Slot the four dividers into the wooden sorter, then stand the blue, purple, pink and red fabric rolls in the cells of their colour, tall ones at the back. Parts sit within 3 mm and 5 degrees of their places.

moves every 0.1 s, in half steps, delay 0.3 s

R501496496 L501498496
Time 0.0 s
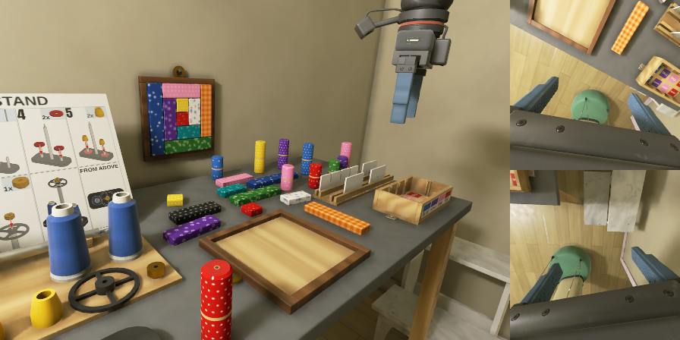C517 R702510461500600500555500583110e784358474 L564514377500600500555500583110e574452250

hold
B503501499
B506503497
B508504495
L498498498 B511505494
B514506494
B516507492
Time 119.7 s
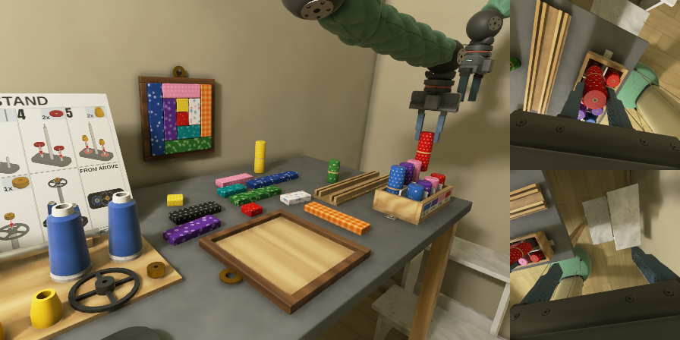C517 R668510493500600500576500565110e750358483 L621537455500600500578500437035e522461379

L502512498
L502528498
L501548496
L499562496
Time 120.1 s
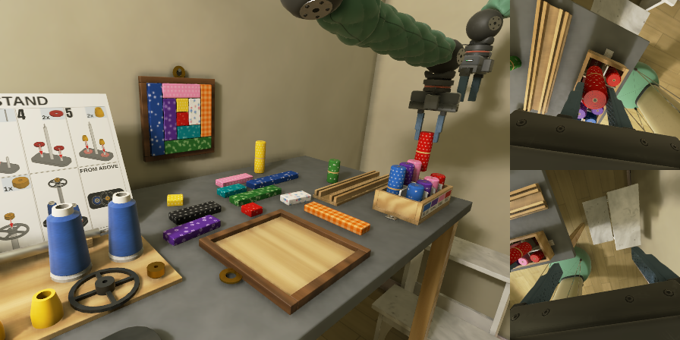C517 R668510493500600500576500565110e750358483 L621538455500600500578500437035e522461379

L499560496
L499546496
L502532498
L502516498500500500517
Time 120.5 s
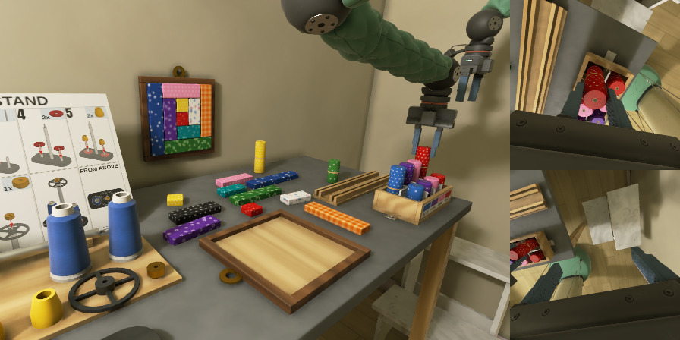C517 R668510493500600500576500565110e750358483 L621550455500600500578500437035e525468378

hold
L499500496
hold
hold
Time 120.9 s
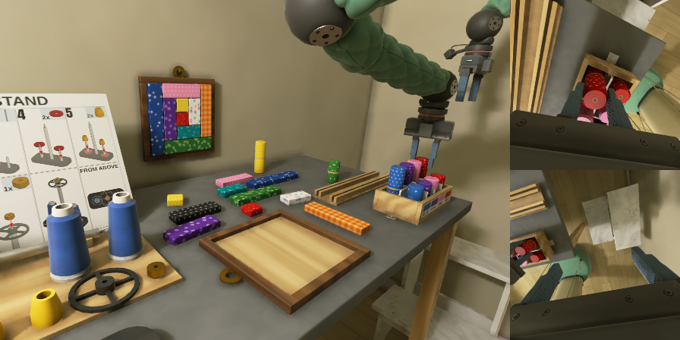C517 R668510493500600500576500565110e750358483 L621555455500600500578500437051e526471377

hold
hold
hold
hold
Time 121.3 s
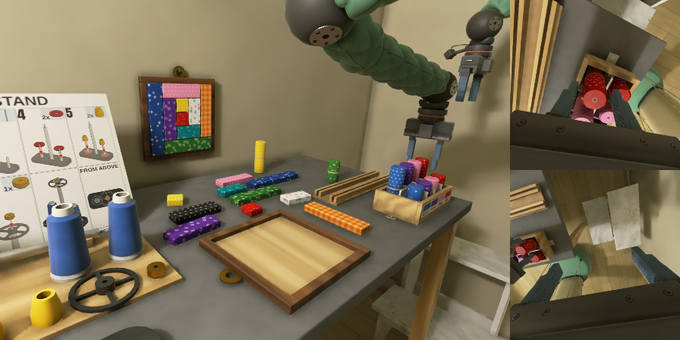C517 R668510493500600500576500565110e750358483 L621555455500600500578500437052e526471377

L502494498
L502480498e503488512
L500464498
L500440498
L501420496500500500540
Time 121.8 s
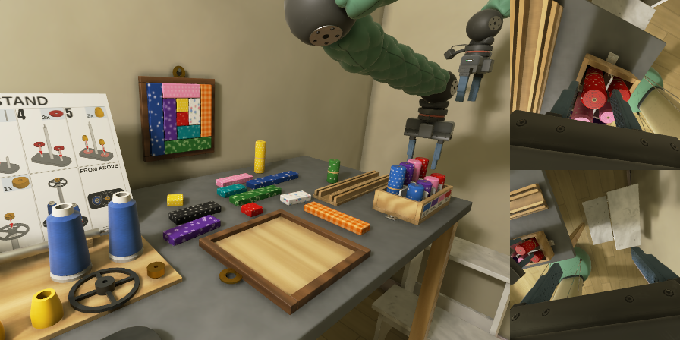C517 R668510493500600500576500565110e750358483 L621554455500600500578500437052e525469378

L499408496500500500540
L499404496500500500540e489454513
L499408496500500500538e493454516
L500414498e495458515
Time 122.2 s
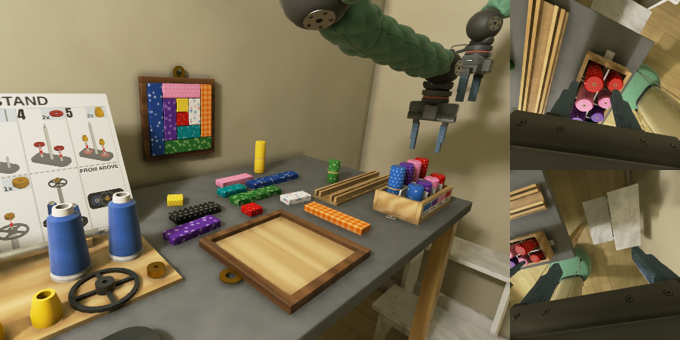C517 R668510493500600500576500565110e750358483 L621538455500600500578500437072e522462379

L502432498
L502456498
L500474498
hold
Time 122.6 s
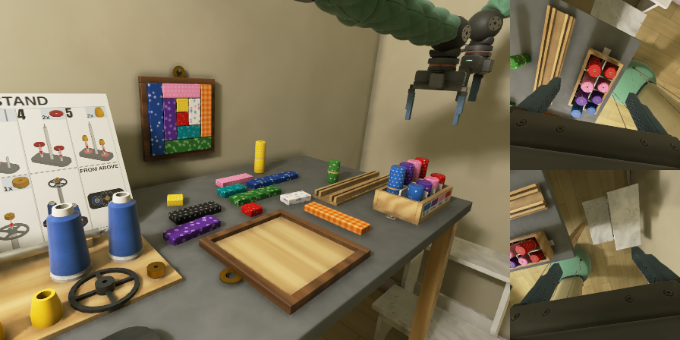C517 R668510493500600500576500565110e750358483 L621521455500600500578500437110e520453381

hold
hold
hold
L501498496
hold
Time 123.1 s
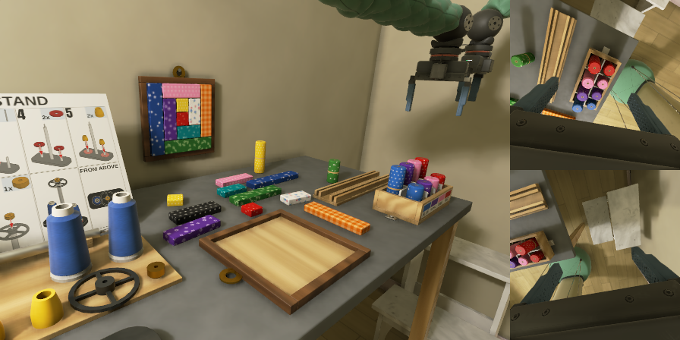C517 R668510493500600500576500565110e750358483 L621518455500600500578500437110e519451381

L502498498
L502498498
hold
hold
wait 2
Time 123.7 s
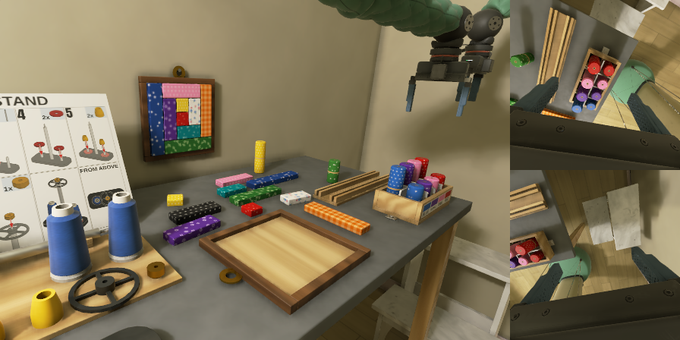C517 R668510493500600500576500565110e750358483 L621518455500600500578500437110e519451381

hold
hold
hold
hold
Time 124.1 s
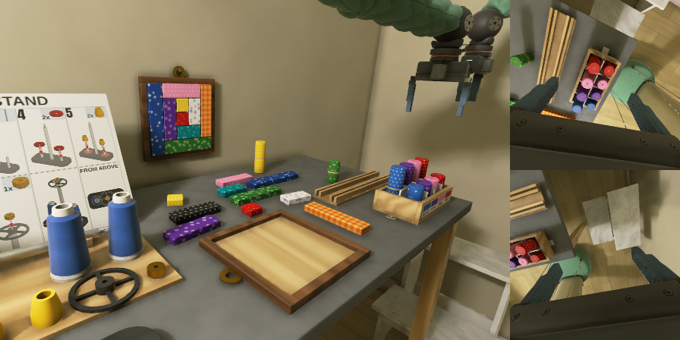C517 R668510493500600500576500565110e750358483 L621518455500600500578500437110e519451381

hold
hold
hold
hold
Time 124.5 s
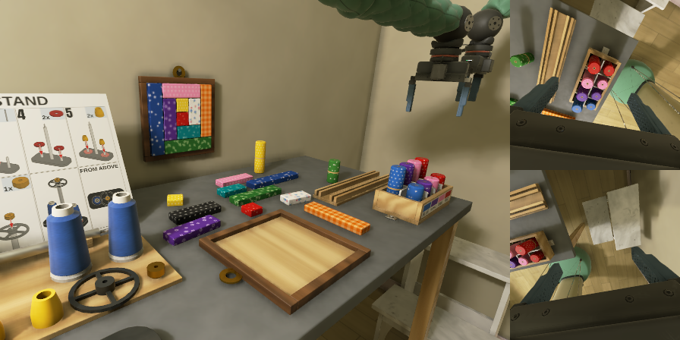C517 R668510493500600500576500565110e750358483 L621518455500600500578500437110e519451381

done
